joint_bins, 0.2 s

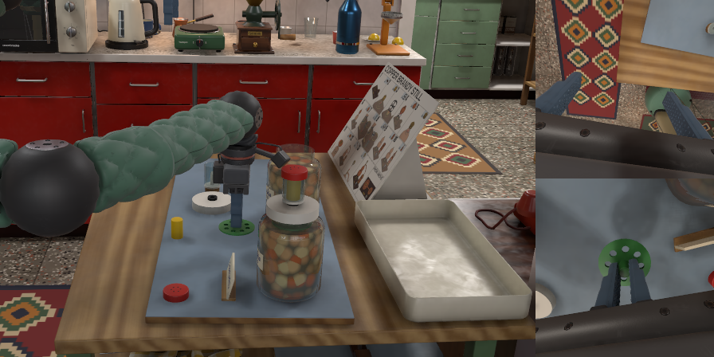R joints 93 18 -94 87 -88 86 -111, 818 87 87, 0 0 -100, 0 -100 0, 13. L joints 158 79 -137 97 103 -109 15, 618 683 377, 0 0 -100, 0 -100 0, 110. Torso joints 561. Camera 862 -1164 661, 1 93 -36, 100 0 4

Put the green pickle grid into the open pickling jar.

135 121 134 117 135 137 124 1 128 128 128 128 128 128 128 255 128
